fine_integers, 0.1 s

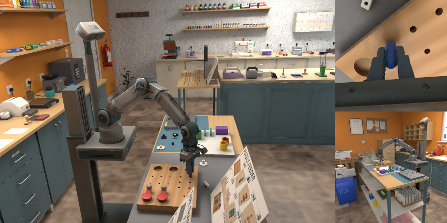R 566 -350 73, 0 0 -100, -56 -83 0, 16. Base. Camera 593 -1513 814, -10 94 -34, 99 9 -4
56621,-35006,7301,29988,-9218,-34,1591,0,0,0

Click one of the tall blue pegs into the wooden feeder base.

56624,-35005,6349,29994,-9223,-52,955,3,0,1
